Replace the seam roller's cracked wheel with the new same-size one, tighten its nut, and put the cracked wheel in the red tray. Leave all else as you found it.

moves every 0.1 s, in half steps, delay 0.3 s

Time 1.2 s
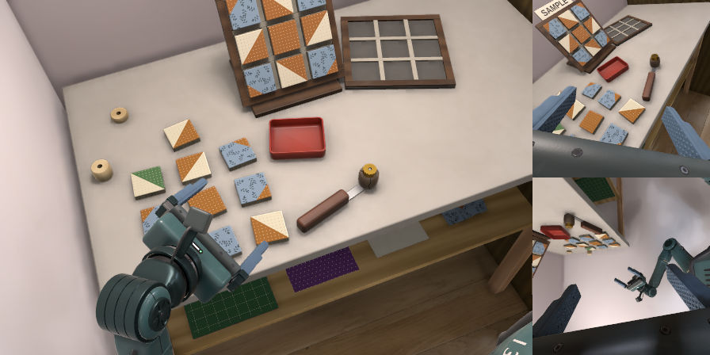C554 R602645352412548495514516402110e693659307 L479655346540547579568543440110e463694267

hold
R500494500 L500494500
R500480500e500480500 L500480500e499482502
R500466500e500464500 L500466500e500464500
R500456500e500458500 L500456500e498456499
R500456500e499458502 L500456500e497456501
R500464500e501462498 L500462500e503462499
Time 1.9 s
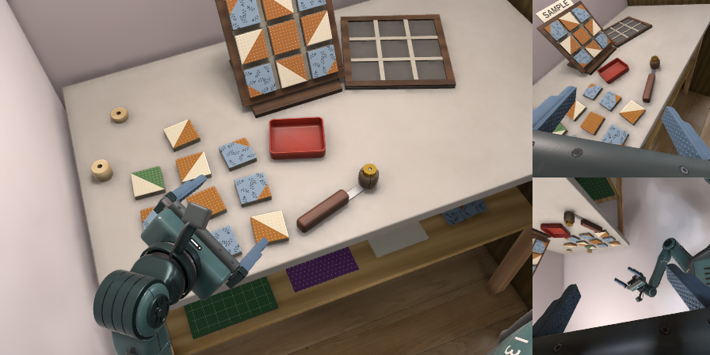C554 R602642352412548495514516402110e693657307 L479651346540547579568543440110e462692267

R500478500e499474496 L500478500e506474494
Le506490496
hold
hold
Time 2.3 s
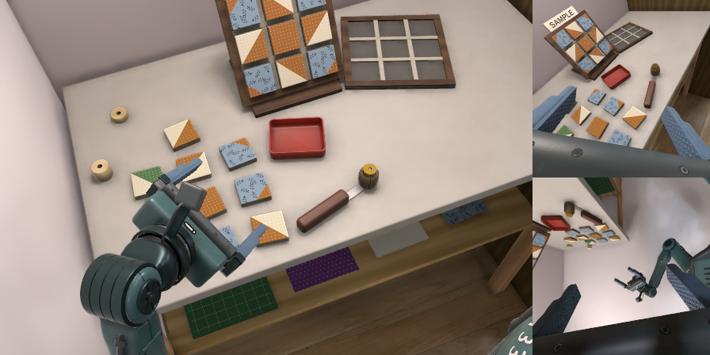C554 R602633352412548495514516402110e693647307 L479642346540547579568543440110e462683267

hold
hold
hold
Re490522509
Re482538517
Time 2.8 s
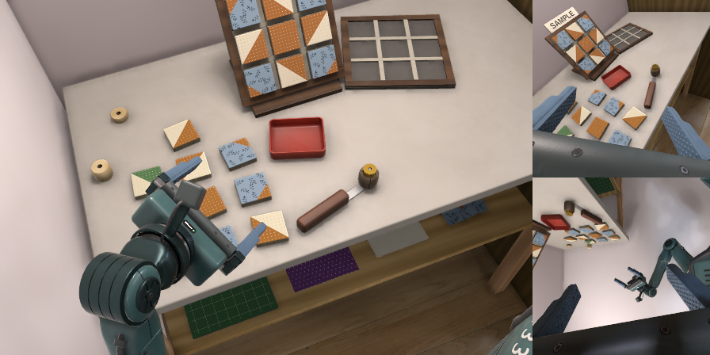C554 R602633352412548495514516402110e693646307 L479642346540547579568543440110e463682267

Re478540520
Re479540518
R502500501e473542523
Re468542525
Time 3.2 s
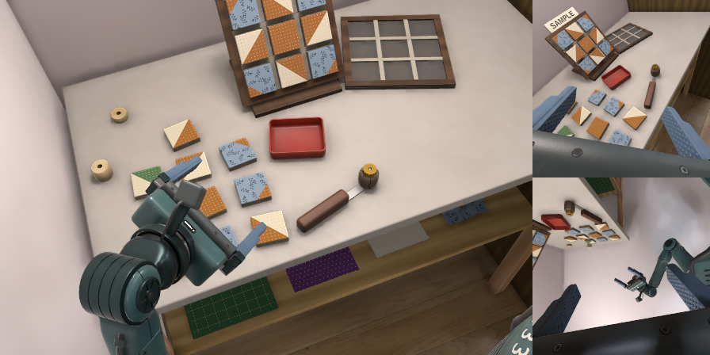C554 R602633352412548495514516402110e690652310 L479642346540547579568543440110e463682267

Re466542526
R500500500500502500460e463540528
R489506501501502496460e475522523
R473514504501500492460e494494519
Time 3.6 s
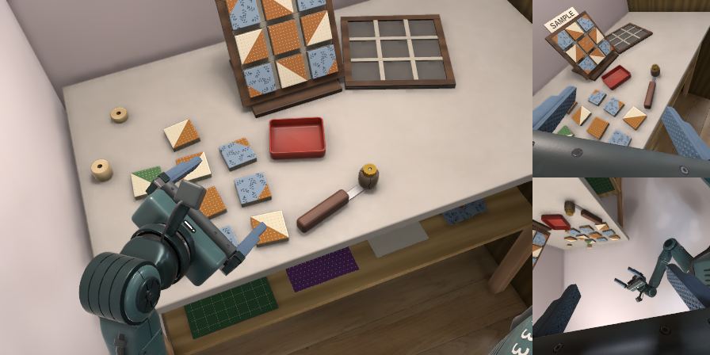C554 R602633352412548495514516402110e685660314 L479642346540547579568543440110e463682267

R451526507501498485460e508468526
R430538508501500479460e514448541
R421542509501500477466e494454559
R423542509502500475500e468472576
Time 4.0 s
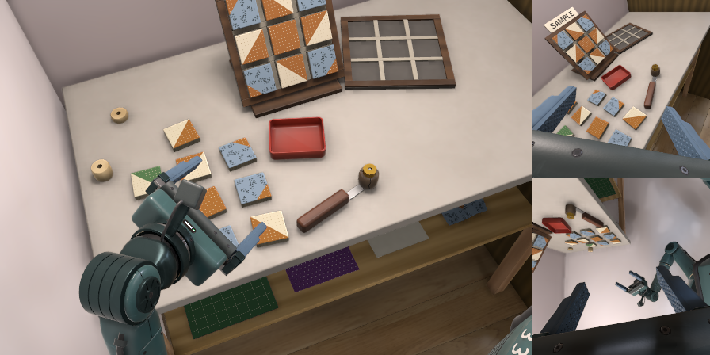C554 R598635352414551495515516402082e680664319 L479642346540547579568543440110e463682267

R420544511502502475500e441490585
R414546511502502475500e416504590
R409546511503500473500e395508589
R409548511503500473500
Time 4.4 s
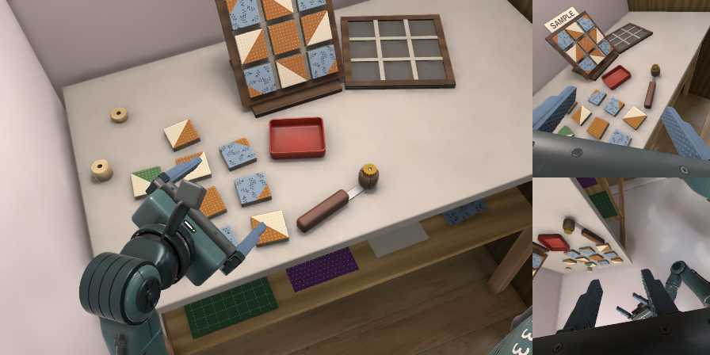C554 R579646354427569496518513403044e674655337 L479642346540547579568543440110e463682267

R409548511503500473500
R408548511501500473500
R409546511501500473500
R416542509503500473500
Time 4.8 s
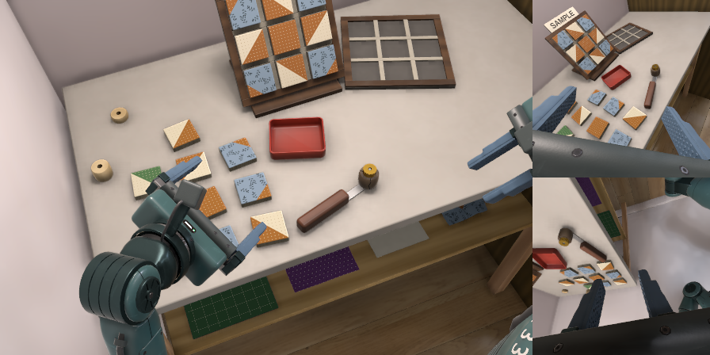C554 R561656356441581496521511403044e657656350 L479642346540547579568543440110e463682267

R430536508503500478500
R449526506501502485500
R470516502501502492500
R487506500
